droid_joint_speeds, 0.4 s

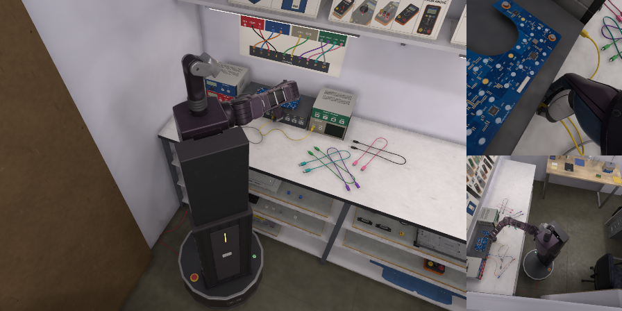R joints 61 67 -102 68 79 -49 151, 430 -500 849, 49 21 -85, -61 -61 -50, 10, tips 10 30 104, 16 52 105, 3 52 106, -11 50 103, -25 51 93. Torso joints 779. Base. Camera -822 147 2125, 62 -19 -76, -33 -94 -3

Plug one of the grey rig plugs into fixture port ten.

[0.04, 0.10, 0.00, 0.19, -0.08, -0.05, 0.09, 0.51, 0.000, -0.023, 0.001, 0.002, 0.020, 0.000, 0.002, 0.015, -0.002, 0.002, 0.020, -0.001, 0.002, 0.013, -0.002, 0.000, 0.000, 0.000, 0.000]
